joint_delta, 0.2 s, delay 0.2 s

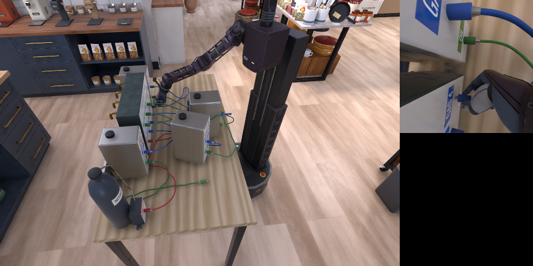R joints 32 28 -23 60 32 -57 151, 620 -294 933, 82 33 -46, -30 -44 -85, 1, tips 6 30 103, 13 51 107, 6 38 52, -8 36 47, -18 35 43. Torso joints 850. Base. Camera 893 855 1830, -33 -62 -71, -88 48 0

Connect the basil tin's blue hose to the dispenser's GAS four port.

R494501502508498505503508t501492500i499508499m500500501r500500500l500499500
